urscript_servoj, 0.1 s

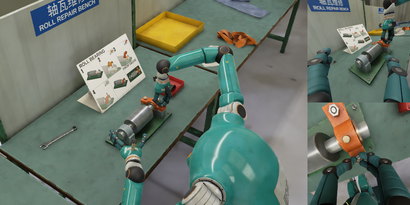R joints -21 117 49 111 -70 81 -19, 418 -377 110, 0 -1 -100, -59 -81 0, 4, tips 0 -13 144, 12 8 146, -12 8 146. L joints 56 50 -29 138 37 -37 104, 458 -24 195, 50 -87 -7, -85 -47 -23, 126, tips 0 75 145, 12 -74 147, -12 -74 147. Torso joints 391. Base. Camera 20 917 1258, 25 -72 -65, -94 -34 2
servoj([-0.3683, 2.0478, 0.8503, 1.9426, -1.2257, 1.4096, -0.3243]) # right
rq_move(247) # right
set_thumb([0.000, -0.013, 0.144]) # right
set_index([0.012, 0.008, 0.146]) # right
set_middle([-0.012, 0.008, 0.146]) # right
servoj([0.9820, 0.8717, -0.5118, 2.4108, 0.6485, -0.6440, 1.8237]) # left
rq_move(0) # left
set_thumb([0.000, 0.075, 0.145]) # left
set_index([0.012, -0.074, 0.147]) # left
set_middle([-0.012, -0.074, 0.147]) # left
set_torso([0.391])
set_base([0.000, 0.000, 0.0000])

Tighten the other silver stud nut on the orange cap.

servoj([-0.3378, 2.0508, 0.8128, 1.9476, -1.2225, 1.4034, 0.1684]) # right
rq_move(255) # right
set_thumb([0.000, -0.010, 0.143]) # right
set_index([0.012, 0.007, 0.145]) # right
set_middle([-0.012, 0.006, 0.145]) # right
servoj([0.9829, 0.8715, -0.5118, 2.4108, 0.6486, -0.6449, 1.8239]) # left
